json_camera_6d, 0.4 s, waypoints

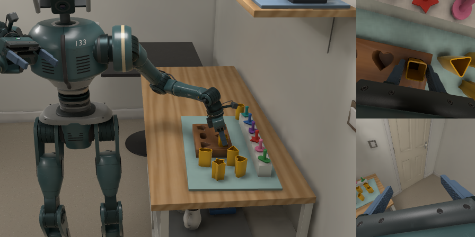R -410 -164 1303, 78 54 -32, -47 17 -86, 110. L 193 88 1867, 29 85 44, 3 45 -89, 48. Base. Camera 1797, 2 -89 -45
{"right": {"position": [-0.410, -0.164, 1.303], "rotation": [0.413, -0.825, -0.385, -0.475, 0.165, -0.864], "gripper": 0.110}, "left": {"position": [0.193, 0.088, 1.867], "rotation": [0.956, -0.274, -0.100, 0.034, 0.446, -0.894], "gripper": 0.048}, "base": [0.000, 0.000, 0.000]}

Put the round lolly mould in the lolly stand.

{"right": {"position": [-0.410, -0.163, 1.303], "rotation": [0.413, -0.825, -0.385, -0.475, 0.165, -0.864], "gripper": 0.110}, "left": {"position": [0.194, 0.039, 1.853], "rotation": [0.958, -0.273, -0.092, 0.040, 0.443, -0.896], "gripper": 0.048}, "base": [0.000, 0.000, 0.000]}
